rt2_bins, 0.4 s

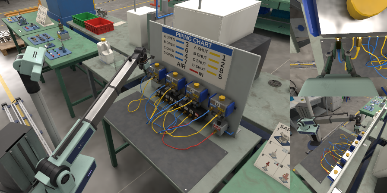R 281 945 230, 14 22 -96, 85 -53 1, 14. Base. Camera 750 -449 1125, -27 75 -61, 95 31 -4

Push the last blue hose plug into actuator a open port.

0 130 132 128 129 128 128 255 128 128 128
